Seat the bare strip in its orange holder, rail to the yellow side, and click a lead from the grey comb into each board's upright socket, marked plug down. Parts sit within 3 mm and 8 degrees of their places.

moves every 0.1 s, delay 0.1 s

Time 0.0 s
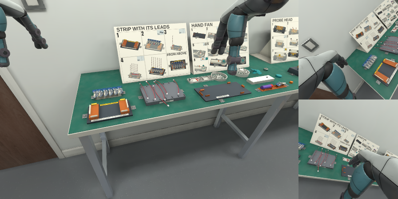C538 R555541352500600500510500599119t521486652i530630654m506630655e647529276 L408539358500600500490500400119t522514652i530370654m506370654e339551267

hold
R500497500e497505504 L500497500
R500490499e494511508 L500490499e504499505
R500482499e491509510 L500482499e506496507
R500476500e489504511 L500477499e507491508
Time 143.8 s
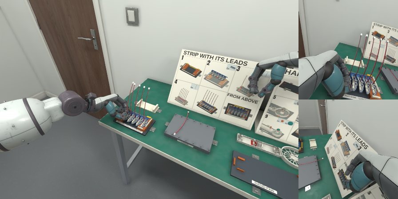C538 R611583371478595478479517596015t521540653i530575654m506575654e657569256 L473625380570571488484500401000t524451633i528434635m509446593e350580278

L501507500t500498498i500502498m500500498
L502508500t500497498i501504497m500501496
L502509500
L502511500m500500496
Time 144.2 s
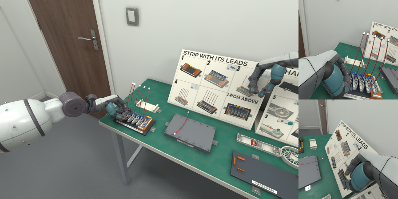C538 R611583371478595478479517596015t521540653i530575654m506575654e657569257 L473627380570570489484500401000t525451632i528434634m509446590e351581278

L502513500m500500496
L503514500t499496499m500500496
hold
L504512499m500500496
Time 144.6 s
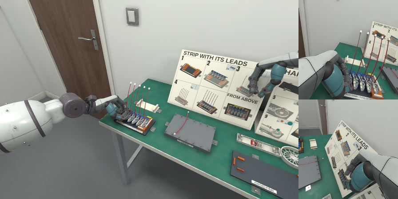C538 R611583372478595478479517596015t521540653i530575654m506575654e657569257 L473627381570571489484501401000t526452631i528435634m509446586e351581278

L503508499
L503504499e500497502
L502501499499500500500m500500496
L502498500
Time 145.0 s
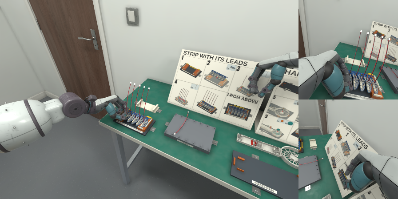C538 R611583371478595478479517596015t521540653i530575654m506575654e657569256 L473627380570571489484500401000t525451631i528434634m509446582e350580278

Lt500496499m500499497
Lm500498498
hold
hold
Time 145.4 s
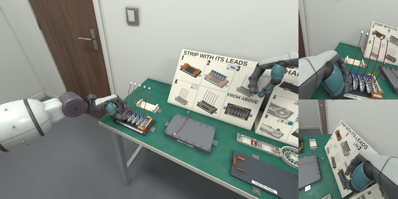C538 R611583371478595478479517596015t521540653i530575654m506575654e657569256 L473627380570571489484500401000t524451632i528434635m509444578e350580278

L501499500t500498499i500502499
Lt499500500i500501500m500501501
L501499500t500501500i500499500
Lt500502500i500497500m500501503
L501499500t500506501i499493500m500501507
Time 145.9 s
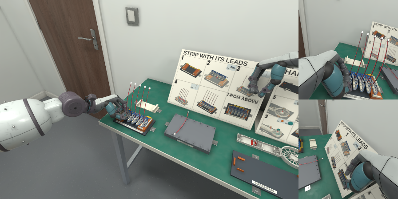C538 R611583371478595478479517596015t521540653i530575654m506575654e657569256 L473626380570571489484500401000t524452632i528433635m509445580e350580278

L500498500t500508501i499491500m500501509
L497495500t500506501m500501509
L494492501m500500506
L491490501m500499504
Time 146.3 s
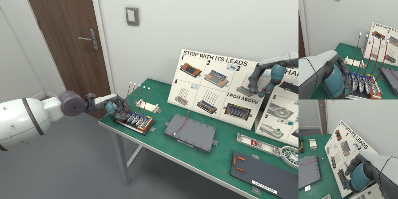C538 R611583371478595478479517596015t521540653i530575654m506575654e657569256 L472624380570571489484500401003t524459633i527424635m509446590e350579278

L490490501
L493493501m500500502
hold
hold
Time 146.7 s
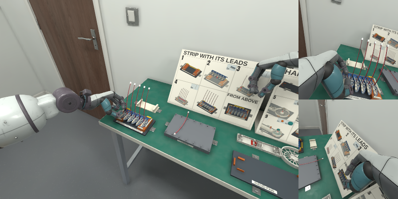C538 R611583371478595478479517596015t521540653i530575654m506575654e657569256 L469621380570571489484500401004t524460633i527424635m509446593e348577277

hold
L493490499500499502500
L487479496501497505500
L489465484501492508500
L499460471500488511500
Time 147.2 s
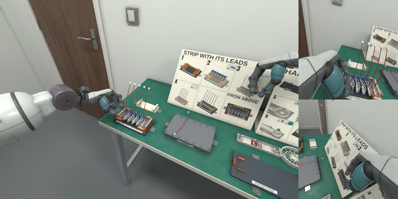C538 R611583371478595478479517596015t521540653i530575654m506575654e657569256 L466617380568573490486500401004t524460633i527424635m509446593e347574275

L519466464500484514500
L539480464499482515500
L549491468499481515500e536518548
L550497472498481515500e550520560
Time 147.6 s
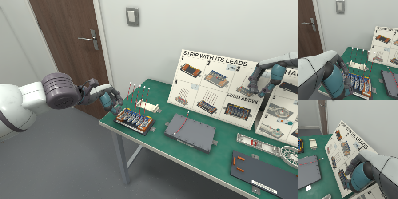C538 R611583371478595478479517596015t521540653i530575654m506575654e657569257 L475604366552585506512499401004t524460633i527424635m509446593e351573283

L548498474497482515500e564520566
L547499475495482514500e572505570
L548500477494482514500e578482572
L550502482494482514500e584466569
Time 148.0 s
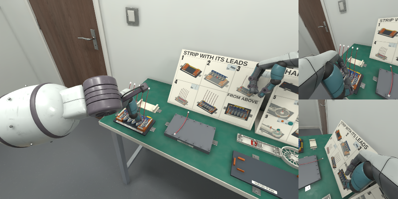C538 R611583371478595478479517596015t521540653i530575654m506575654e657569257 L494603355533593513538499408004t524460633i527424635m509446593e379575310

L552505488493482514500e590457562
L554509497492482514500e594450553
L555512507491481513500e595443542
L554517517491481512500e591444529
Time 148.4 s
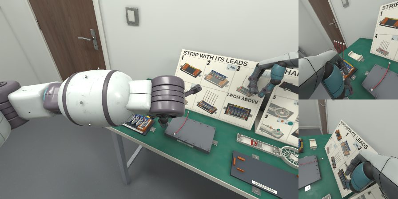C538 R611583371478595478479517596015t521540653i530575654m506575654e657569257 L515607351513599510562499421004t524460633i527424635m509446593e416555332

L550521525491483510500e585448517
L541523526493486506500e570460508
L530524521497489502500e551474503
L518522513499493500500e533482500
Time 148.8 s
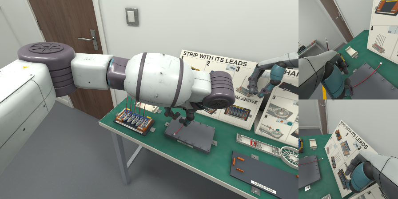C538 R611584371478595478479517596015t521540653i530575654m506575654e657569257 L533617361499600500579500438004t524460633i527424635m509446593e446539337

L508519506e517490499
L503511502501500499500e505499500
Le500502500
hold
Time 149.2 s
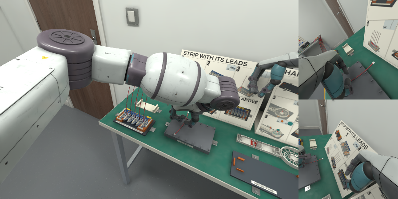C538 R611583371478595478479517596015t521540653i530575654m506575654e657569257 L537623363500600500581500442004t524460633i527424635m509446593e451536337

hold
L500507499
L502510501
L502513501
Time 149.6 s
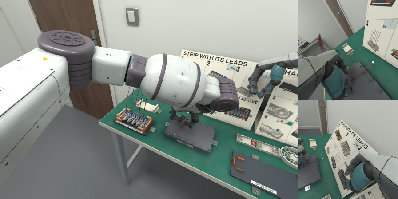C538 R611584372478595478479517596015t521540653i530575654m506575654e657569257 L538625363500600500581500442004t524460633i527424635m509446593e452538337

L501512500
L500509500
L500506500
L500504500
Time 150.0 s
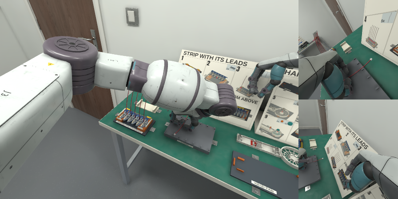C538 R611584371478595478479517596015t521540653i530575654m506575654e657569256 L538629364500600500581500441004t524460633i527424635m509446593e452541337

L500503500i500500501
L500503500
Lt500499500
Li499500502
Li499499502
Lt500499500i499500501
L500505500t500496500i500503501
Li500504501
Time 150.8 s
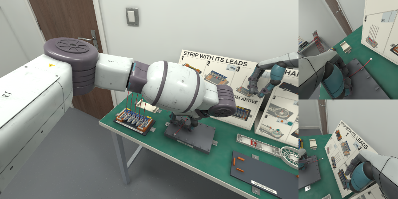C538 R611584372478595478479517596015t521540653i530575654m506575654e657569257 L538630364500600500581500442003t524459633i527425635m509446593e452541337

Lt500496500
Lt500497500i500503501
Lt500497500i500503501
L501505499t500497500i500503501
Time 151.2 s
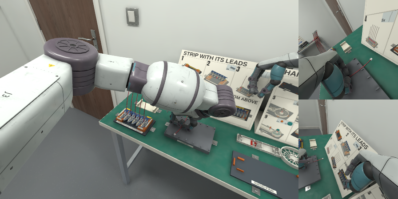C538 R611584372478595478479517596015t521540653i530575654m506575654e657569257 L538630364500600501581500442000t524454633i527430634m509446593e452541337

Lt500497500i500503501
Lt500497501i500503502
Lt500497501
Lt500501500i500499501
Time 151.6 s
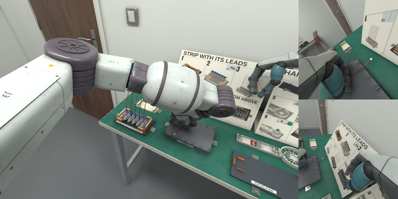C538 R611584372478595478479517596015t521540653i530575654m506575654e657569257 L538630364500600501581501442000t524451633i528433635m509446593e452541337

L500501500t500497498i500502499m500500498
L500496500t501495497i501505498m500501496
L501491500t501494497
L500488500i501505498m500500496
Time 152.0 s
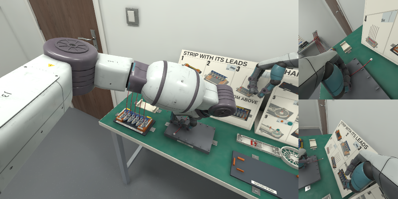C538 R611584371478595478479517596015t521540653i530575654m506575654e657569256 L538629364500600500581500442000t524450632i528434635m509446590e452540337

L500487499t501496498i501503498m500500496e499490500
L500486500t501495498i501504498m500500496e499489500
L500487500m500500496e499491500
L500488500m500500496
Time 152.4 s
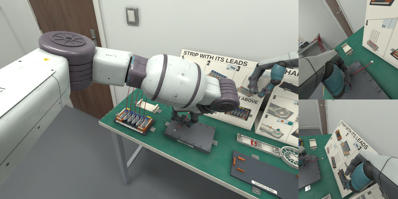C538 R611583371478595478479517596015t521540653i530575654m506575654e657569257 L538622364500600500581500441000t524450633i528435635m509447585e451536337

L500493500
Lt500495497i500505497m500500497
hold
Lm500499498
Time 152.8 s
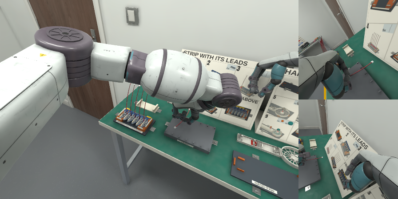C538 R611583371478595478479517596015t521540653i530575654m506575654e657569257 L538620364500600500581500441000t524450633i528435635m509446581e451535337

L499498499
L496488497502501497500m500498498
L489478493505503493500
L474472484509507488500e447473496
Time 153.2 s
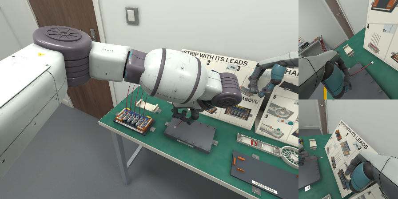C538 R611583371478595478479517596015t521540653i530575654m506575654e657569256 L537616363503600502580499440000t524450633i528435635m509445579e445532336

Re500499500 L460473475511511484500e424471490
L454477474511513481500e413482484
L455485478509513481500e409497479
Re499503501 L459489485508513481500t501496498i501504498e411507472
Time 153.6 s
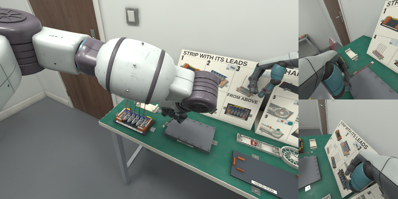C538 R611584371478595478479517596015t521540653i530575654m506575654e657569257 L522606354528595516569492428000t524450633i528435635m509444579e412525331

L462494492507512482500t501498499i501502499m500500502e414516466
L463494498506511482500i500502499m500501504e417517459
Re501498499 L462498502505512482500m500501504e418516450
L461498509505512481500m500501503e423508443
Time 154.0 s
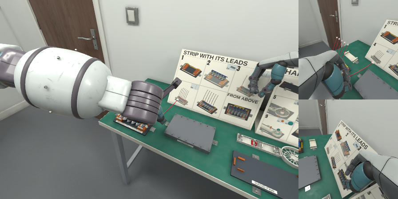C538 R611582371478595478479517596015t521540653i530575654m506575654e657568256 L507601351554583518552484416000t524450633i528435634m509445581e376529314

L461497514505513479500m500500502e429502437
L460503516504514478500e434513434
L460503521503514477500m500500501e445525436
L459504524502513477500e458523445
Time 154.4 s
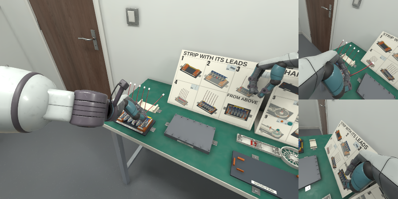C538 R611583371478595478479517596015t521540653i530575654m506575654e657569257 L492601357578562509529478407000t524450633i528435634m509445584e350535289

L460503525501513478500
L462505524500512479500
L466502530500511479500
L468503536499511480500e512481518
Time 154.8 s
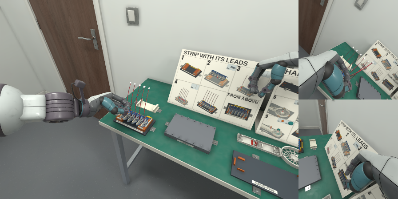C538 R611583371478595478479517596015t521540653i530575654m506575654e657569257 L477601365593536494503474404000t524450633i528435634m509445584e344534279

Re500498500 L471503541498511480500e516496525
Re500499500 L484508539496511483500e520515531
L500510538496509485500e527523538
L507513529497505489500e525522533
